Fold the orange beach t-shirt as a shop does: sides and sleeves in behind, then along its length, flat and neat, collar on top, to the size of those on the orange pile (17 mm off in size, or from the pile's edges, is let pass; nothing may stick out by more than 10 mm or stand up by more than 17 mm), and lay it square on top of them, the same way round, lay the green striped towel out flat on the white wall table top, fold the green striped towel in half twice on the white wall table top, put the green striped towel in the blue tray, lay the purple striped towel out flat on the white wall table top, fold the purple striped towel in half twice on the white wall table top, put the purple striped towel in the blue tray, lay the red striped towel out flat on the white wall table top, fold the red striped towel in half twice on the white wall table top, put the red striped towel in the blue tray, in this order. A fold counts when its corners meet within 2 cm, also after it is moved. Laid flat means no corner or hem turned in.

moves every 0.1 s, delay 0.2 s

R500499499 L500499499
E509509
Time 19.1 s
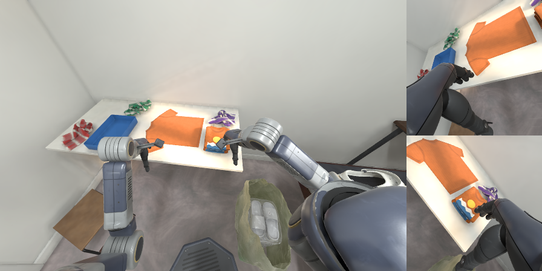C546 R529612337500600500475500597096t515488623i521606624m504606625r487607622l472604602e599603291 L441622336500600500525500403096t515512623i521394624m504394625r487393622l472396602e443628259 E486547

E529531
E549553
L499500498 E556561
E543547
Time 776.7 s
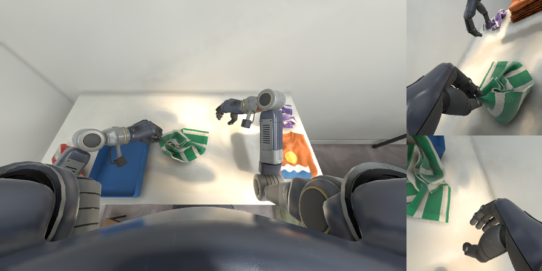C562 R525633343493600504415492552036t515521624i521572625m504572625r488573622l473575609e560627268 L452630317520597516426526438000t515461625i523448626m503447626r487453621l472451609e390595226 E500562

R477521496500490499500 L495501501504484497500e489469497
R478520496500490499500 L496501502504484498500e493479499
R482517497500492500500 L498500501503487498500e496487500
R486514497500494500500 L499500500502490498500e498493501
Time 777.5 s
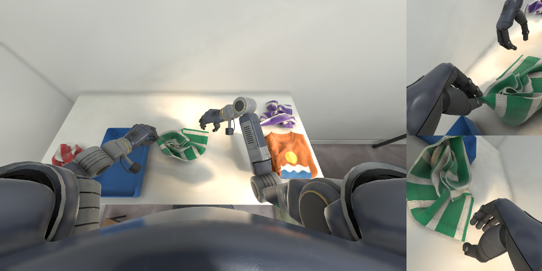C562 R508648341494600501404494529036t515521624i521572625m504572625r488573622l473575609e558627268 L449631319516593532457536417000t514460625i522448626m503447626r487453621l472451609e380572223 E500562

R500501499
hold
hold
hold
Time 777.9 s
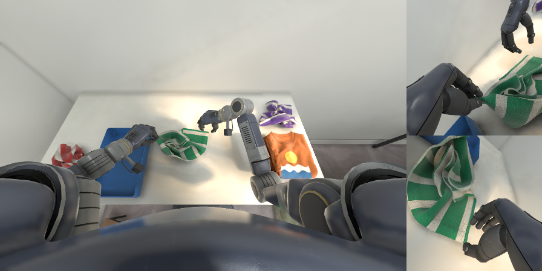C562 R507650340495600501404494527036t515521624i521572625m504572625r488573622l473575609e558627268 L448631319516593534460537416000t514460625i522448626m503447626r487453621l472451609e380572223 E500562

hold
R503499500 L502499499
hold
hold
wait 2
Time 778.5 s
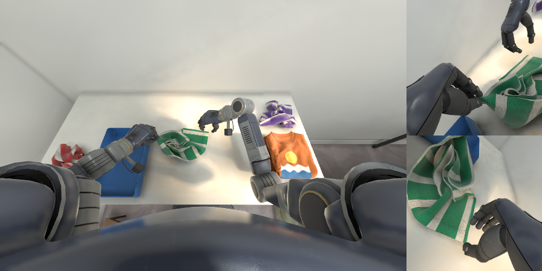C562 R508650341495600501404494527036t515521624i521572625m504572625r488573622l473575609e558627268 L449631319516593534460537416000t514460625i522448626m503447626r487453621l472451609e380573224 E500562

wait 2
R499502499500498500500
R498504499500497500500
R497506499500496500500
R495508499500496500500
R495510499501496500500
R496511499501496500500
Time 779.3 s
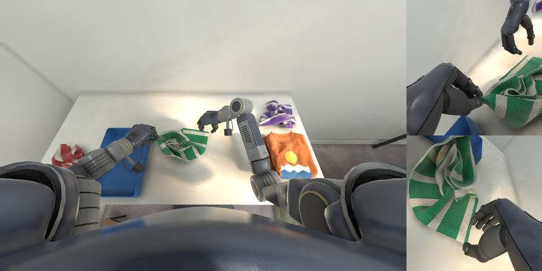C562 R507651341495600501403495523036t515521624i521572625m504572625r488573622l473575609e558626269 L449631319516593534460537416000t514460625i522448626m503447626r487453621l472451609e380573224 E500562

R497512499500496500500
R499512499
R500511499
R500510499
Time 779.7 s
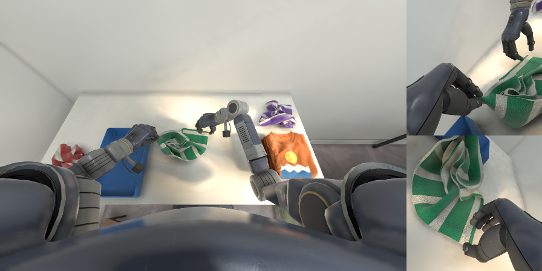C562 R504656341495600501402495517036t515521624i521572625m504572625r488573622l473575609e558626270 L449631319516593534460537416000t514460625i522448626m503447626r487453621l472451609e380573224 E500562

R500507499
R501505499
hold
hold
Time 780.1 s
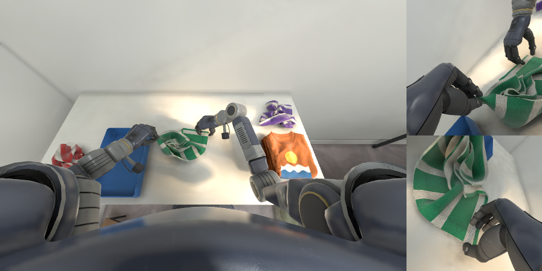C562 R504661341495600501401495516036t515521624i521572625m504572625r488573622l473575609e557627269 L449631319516593534460537416000t514460625i522448626m503447626r487453621l472451609e380573224 E500562

R500501499t500504500i500497500m500497500r500495500l500496500
R498501499t500505500i500496500m500496500
R498501500i500496500r500494500l500495500
R498501500t500505500i500496500m500496500r500494500l500495500
R497501499t500505500i500496500m500496501r500494500l500495500
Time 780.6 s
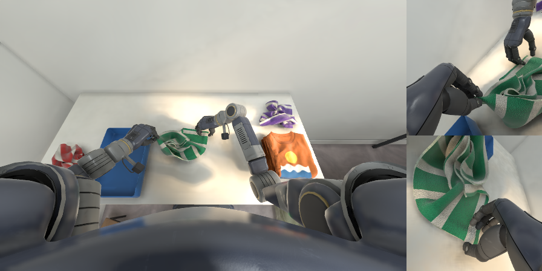C562 R503661341495600501402495516032t515523624i521570625m504570625r488569622l473572609e557627269 L449631320516593534460537416000t514460625i522448626m503447626r487453621l472451609e380573224 E500562

R497501499t500505500i500496500m500496501r500494500l500495500
R497501500t500505500i500496500m500496500r500494500l500495500
R497501500t500505500i500496500m500495500r500494500l500495500
R498501499t500505499i500496500m500495500r500494500l500495500
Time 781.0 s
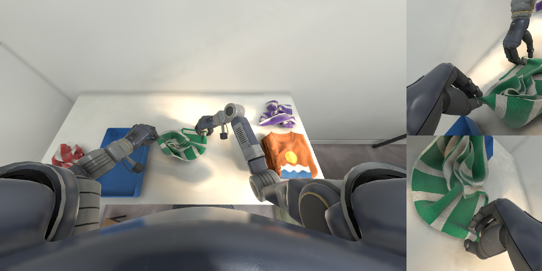C562 R502661341495600501402495516022t515528625i521565625m504564625r488562622l473566609e557626270 L449631320516593534460537416000t514460625i522448626m503447626r487453621l472451609e380573224 E500562

R498501499t500505500i500497501r500494500l500495500
R498501499t500505500i501497500m500495500r500494500l500495500
R498501499i501496500r500494499l500495500
R499501499t500505500i500496500m500496500r500495499l500495500
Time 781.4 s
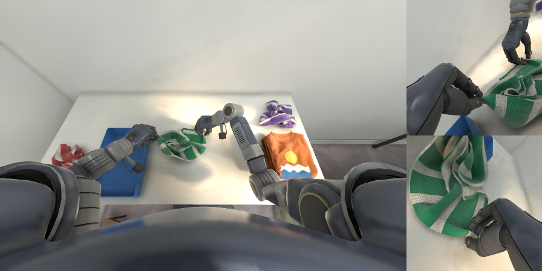C562 R501661341495600501402494516010t515534624i520559625m504559625r488554622l473560609e557626270 L449631320516593534460537416000t514460625i522448626m503447626r487453621l472451609e380573224 E500562

Rt499506499i500496500m500496500l500495500
Rt499507499i500495500m500495500l500495500
R501501499t500505500i500494500m500495500l500496500
Rt500504499i500494499m500499500
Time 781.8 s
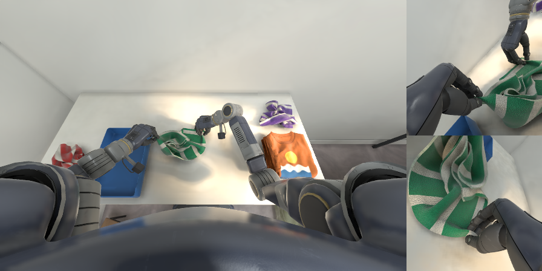C562 R500661341495600501402494517004t515536625i521556626m504555625r488548621l473553609e557626270 L449631319516593534460537416000t514460625i522448626m503447626r487453621l472451609e380573224 E500562

Rt500506498i500494498m500498499
Rt500514496i499494498m500496498
Rt501521494i499491497m501494498
Rt502525491i499488495m501493497
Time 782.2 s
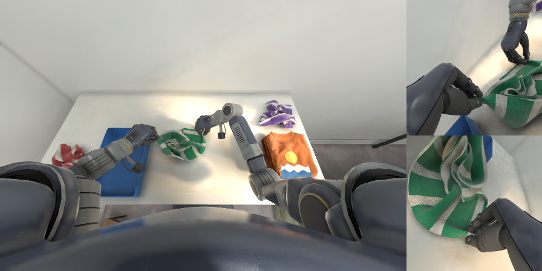C562 R500661341494600501402494516003t515535626i522552626m504553626r488547621l473549609e557626271 L449631320516593534460537416000t514460625i522448626m503447626r487453621l472451609e380573224 E500562

R501499499
R501497498500500501500
R500493498500501502500
R500490498501502502500
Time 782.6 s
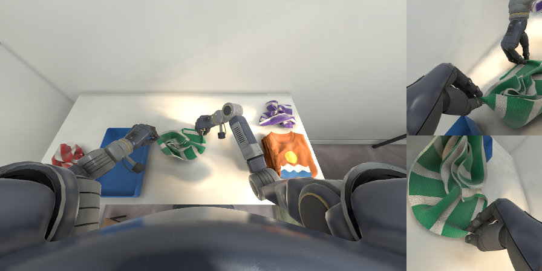C562 R500661341495600501402494516001t516537626i522553626m504553626r488547621l473549609e557626270 L449631320516593534460537416000t514460625i522448626m503447626r487453621l472451609e380573224 E500562

R500487498501503503500
R501487498500503503500
R501487498500502503500
R500489499501502503500
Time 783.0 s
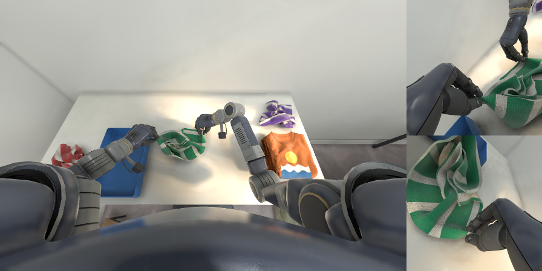C562 R500656341491600502402490520001t516537626i522553626m504553626r488547621l473549609e557627269 L449631319516593534460537416000t514460625i522448626m503447626r487453621l472451609e380572224 E500562

R500491499501502502500
R501493499500501502500
R501497499500501501500
R501499499
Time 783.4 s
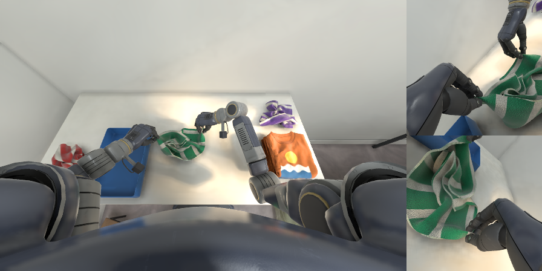C562 R499652340487599503403487522000t516538626i522553626m504553626r488547621l473549609e557627268 L449631319516593534460537416000t514460625i522448626m503447626r487453621l472451609e380573224 E500562

hold
hold
R503495499500502500500 L501499501500499500500
R506491498500504501500 L502498503500498500500
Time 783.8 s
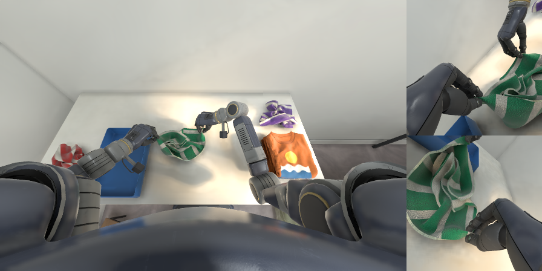C562 R499652340487599503404486523000t516538626i522553626m504553626r488547621l473549609e557627268 L449631319516593534460537416000t514460625i522448626m503447626r487453621l472451609e380573224 E500562

R510486498501507501500 L502496506499497500500
R513483497501510501500 L503495508499497501500
R515481497500512502500 L504495509499496501500
R518480497500513502500 L504496509499495501500
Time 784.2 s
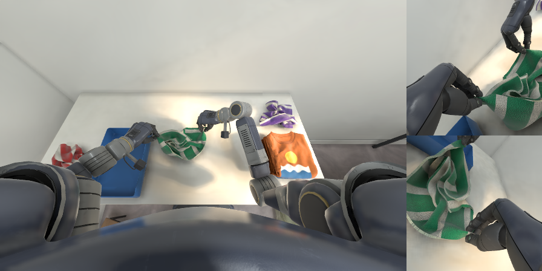C562 R502647340486599505406485531000t516538626i523553626m504553626r488547621l473549609e557627266 L449630322515593533463536414000t514460625i522448626m503447626r487453621l472451609e380574225 E500562

R520481497501513502500 L503495509499496501500
R521483498501513502500 L503495509498496501500
R522485499501514502500 L504496509498496500500
R524486499502514502500 L505496509499496500500e501510517
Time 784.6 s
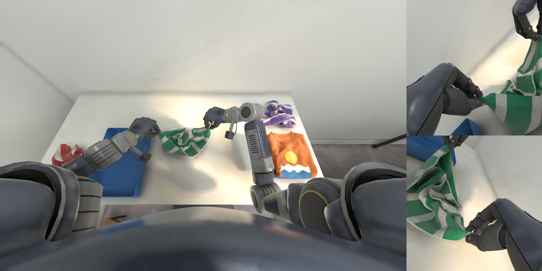C562 R510639339484598509414482548000t515538626i523553626m504554626r488547621l473549609e557629260 L450628326511594532468534412000t514460625i522448626m503447626r487453621l472451609e380579231 E500562

R525486498502514502500 L504496509499496501500e501510517
R525487498502514502500 L504496509499496501500e502510517
R525489498502514502500 L504496508500496501500e503510516
R525490498502514502500 L505496508500496500500e503510515
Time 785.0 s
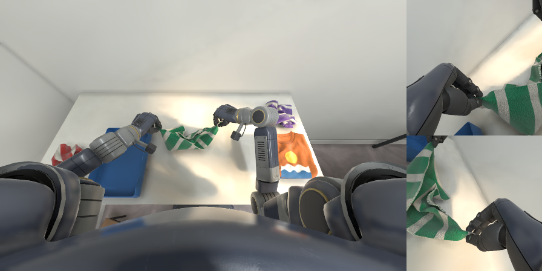C562 R520633339484598515427478565000t515538626i523553626m504554627r488547621l473549609e556629254 L451627330509595530473532409000t514460625i522448626m503447626r487453621l472451609e380583238 E500562

R524490499501514501500 L504497508499497500500e504510515
R522491499501514501500 L504497508499497500500e504509515
R522492498502514501500 L504497508499497500500
R521492498502513501500 L503498508500497501500
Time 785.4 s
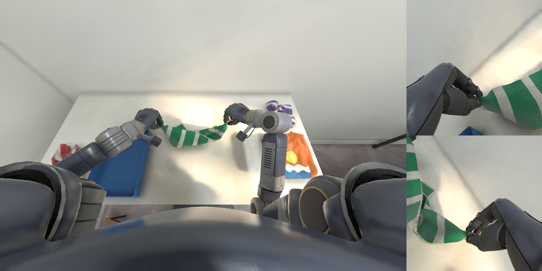C562 R531628339485597520443475578000t514538626i523553626m504554627r488547621l473549609e555630248 L453626334507595530478530407000t514460625i522448626m503447626r487453621l472451609e381587245 E500562

R519493499502512501500 L503498507500497501500
R517495499502512501500 L503498506500498500500
R513496498501509500500 L502498505500498500500
R509498498501506500500 L502499503
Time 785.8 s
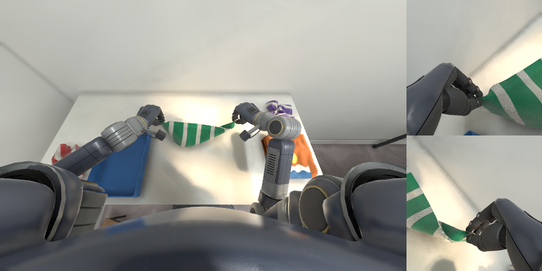C562 R539625339488596526460472587000t514538625i523552626m504554627r488547621l473549609e554629244 L454625338506596529482530406000t514460625i522448626m503447626r487453621l472451609e383590251 E500562

R505499499
R502499499500501500500
hold
hold
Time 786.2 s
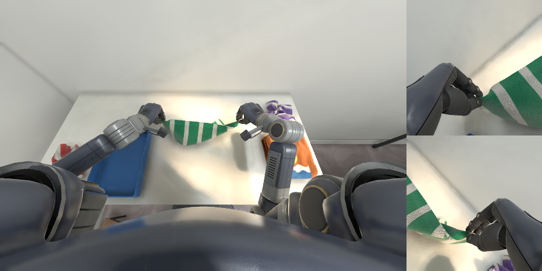C562 R543625339490596528467470590000t514538625i523552626m504554627r488547621l473549609e553629241 L455625340505596529483529406000t514460625i522448626m503447626r487453621l472451609e384591253 E500562

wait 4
R501500500
R501500501 L500499500 B499500500
R500500501 L500499501 B498500500
R500499502 L501499502 B497500500
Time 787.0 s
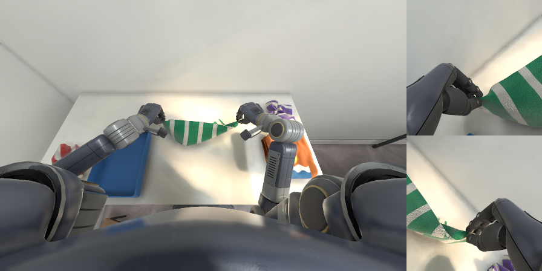C562 R543625339490596527467471590000t514538625i523552626m504554627r488547621l473549609e553629242 L455625340505596529483530406000t514460625i522448626m503447626r487453621l472451609e384591253 E500562

R500499503 L501499503 B496500500
R501499504 L500500504 B495500500
R501499504 L500500505 B494500500
R501500505 L501499506 B493500500
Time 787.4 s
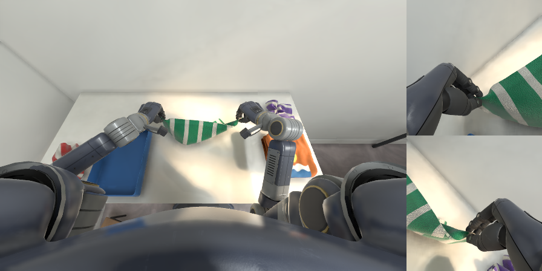C562 R542625341490596527467471590000t514538625i523552626m504554627r488547621l473549609e553629243 L454625341505596529483530406000t514460625i522448626m503447626r487453621l472451609e384591255 E500562

R500500507 L501499506 B492500500
R500499508 L500499507 B491500500
R500499508 L500499509 B490500500
R501499509 L500499509 B490500500
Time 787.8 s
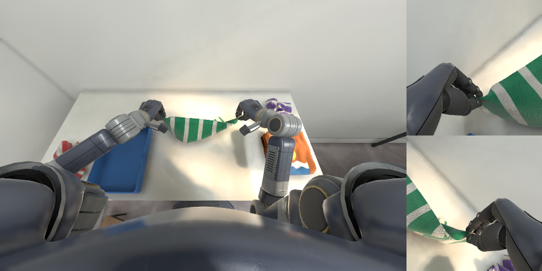C562 R542625344490596527467471590000t514538625i523552626m504554627r488547621l473549609e554630246 L454625344505596529483529406000t514460625i522448626m503447626r487453621l472451609e384591257 E500562

R501500510 L501499510 B489500500
R500500511 L501499511 B488500500
R500499512 L500500511 B487500500
R501499512 L500499512 B487500500
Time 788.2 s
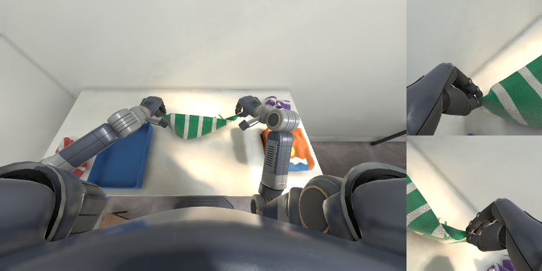C562 R542625349490596527467471590000t514538625i523552626m504554627r488547621l473549609e555630251 L454624349505596529483529406000t514460625i522448626m503447626r487453621l472451609e385591261 E500562

R501499512 L500499513e501495513 B486500499
R500499513 L500499513 B486500499
R500500514 L500499514 B485500500
R500500515 L500499514 B484500500
